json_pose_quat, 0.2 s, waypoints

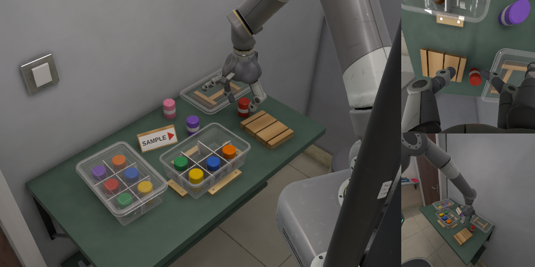R 622 70 102, 4 -3 -100, 84 54 2, 55, tips 0 -41 175, 30 125 157, 0 38 178, -30 125 157. Base. Camera -369 475 930, 72 -20 -67, -28 -96 -2
{"arm": {"position": [0.622, 0.070, 0.102], "rotation": [0.023, 0.480, 0.877, -0.003], "gripper": 0.055, "thumb": [0.000, -0.041, 0.175], "index": [0.030, 0.125, 0.157], "middle": [0.000, 0.038, 0.178], "ring": [-0.030, 0.125, 0.157]}, "base": [0.000, 0.000, 0.000]}

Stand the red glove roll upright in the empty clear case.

{"arm": {"position": [0.659, 0.048, 0.098], "rotation": [0.029, 0.385, 0.923, 0.005], "thumb": [0.000, -0.040, 0.175], "index": [0.030, 0.124, 0.157], "middle": [0.000, 0.037, 0.178]}}
